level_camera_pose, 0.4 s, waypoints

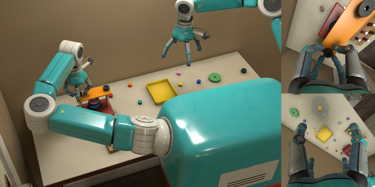R 155 925 1142, 0 100 0, -96 0 -28, 126, tips 0 -73 123, 72 0 123, 0 72 123, -72 0 123. L -246 1057 1048, 1 100 0, 99 0 16, 33, tips 0 23 123, 23 0 123, 0 -23 123, -23 0 123. Base. Camera 1230, 0 71 70, 100 0 0
R539731535500600500404500472126t500500500i500500500m500500500r500500500 L438764512501600500599500516033t500500500i500500500m500500500r500500500 B500500500

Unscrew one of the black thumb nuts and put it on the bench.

L438764512501600500571500430025t500496500i496500500m500504500r505500500
